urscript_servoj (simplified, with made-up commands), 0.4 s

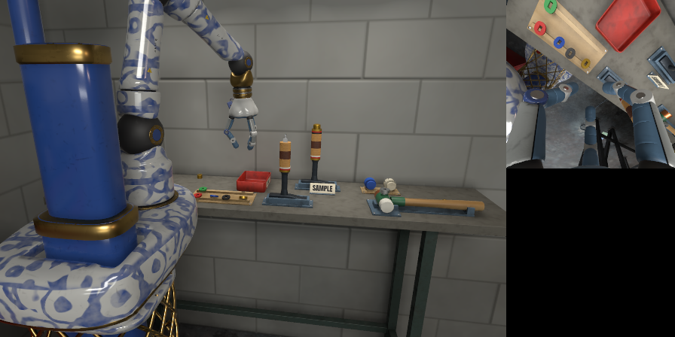R joints 17 5 -18 122 2 50 45, 356 -203 205, 4 -4 -100, 17 -99 4, 43, tips 0 -30 146, 25 15 147, -26 14 147. Torso joints 527. Base. Camera -684 -406 431, 95 16 -28, 17 -99 -1
servoj([0.3007, 0.0843, -0.3098, 2.1308, 0.0264, 0.8745, 0.7771])
rq_move(178)
set_thumb([0.000, -0.030, 0.146])
set_index([0.025, 0.015, 0.147])
set_middle([-0.026, 0.014, 0.147])
set_torso([0.527])
set_base([0.000, 0.000, 0.0000])

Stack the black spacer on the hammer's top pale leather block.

servoj([0.2347, 0.1189, -0.2932, 2.2385, 0.0388, 0.7576, 1.1452])
set_index([0.025, 0.014, 0.147])
set_middle([-0.026, 0.015, 0.147])
set_base([0.000, 0.000, 0.0001])
